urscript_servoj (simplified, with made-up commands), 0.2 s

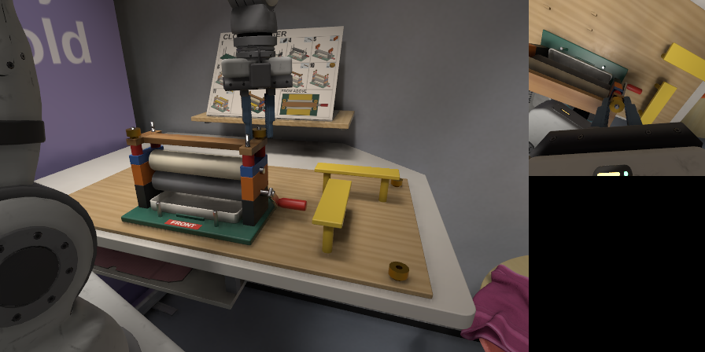R joints -8 3 119 -1 58 140, 448 54 179, 0 -1 -100, 75 -66 1, 25. Torso joints 380. Camera 41 -282 299, 73 58 -36, 62 -79 -2
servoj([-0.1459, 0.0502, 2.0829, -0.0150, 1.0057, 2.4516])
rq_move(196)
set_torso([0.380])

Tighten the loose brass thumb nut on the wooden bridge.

servoj([-0.1428, 0.0456, 2.0855, -0.0089, 1.0015, 2.4537])
rq_move(219)
